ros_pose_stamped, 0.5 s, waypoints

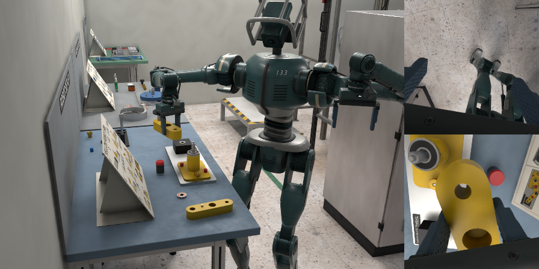R 385 -304 1040, 0 -1 -100, 91 -40 0, 52. L 311 390 1168, 0 0 -100, 34 -94 0, 110. Base. Camera 1654 613 1608, -80 -48 -35, -52 86 0
right_pose: {position: {x: 0.3846, y: -0.3042, z: 1.0398}, orientation: {x: 0.838, y: 0.545, z: -0.004, w: 0.001}}
right_gripper: {position: 0.0519}
left_pose: {position: {x: 0.3112, y: 0.3903, z: 1.1682}, orientation: {x: 0.985, y: 0.172, z: -0.001, w: 0.002}}
left_gripper: {position: 0.1100}
base: {forward: 0.0000, left: 0.0000, turn_left: 0.000}

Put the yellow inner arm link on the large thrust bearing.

right_pose: {position: {x: 0.3873, y: -0.2944, z: 1.0434}, orientation: {x: 0.819, y: 0.574, z: -0.004, w: 0.002}}
right_gripper: {position: 0.0419}
left_pose: {position: {x: 0.3110, y: 0.3902, z: 1.1685}, orientation: {x: 0.985, y: 0.172, z: 0.000, w: 0.002}}
